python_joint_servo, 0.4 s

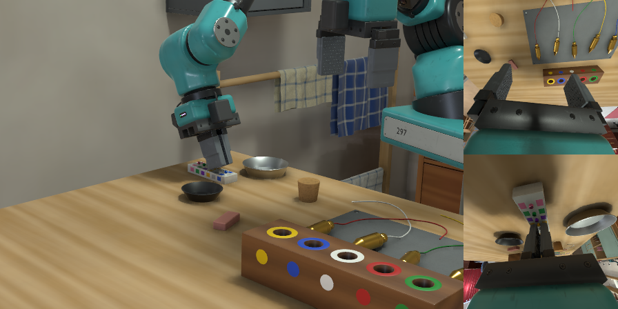R joints -16 61 75 8 49 -92, 704 2 33, -10 41 -91, -97 -23 0, 5. L joints -4 34 88 -23 61 16, 667 303 228, 0 0 -100, 0 100 0, 94. Camera 1302 1100 395, -47 -84 -27, -87 49 2
right.servo_j([-0.274, 1.061, 1.308, 0.131, 0.850, -1.600])
right.gripper.move(0.005)
left.servo_j([-0.074, 0.589, 1.543, -0.400, 1.072, 0.279])
left.gripper.move(0.094)

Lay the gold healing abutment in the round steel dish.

right.servo_j([-0.277, 1.050, 1.308, 0.130, 0.860, -1.595])
right.gripper.move(0.006)
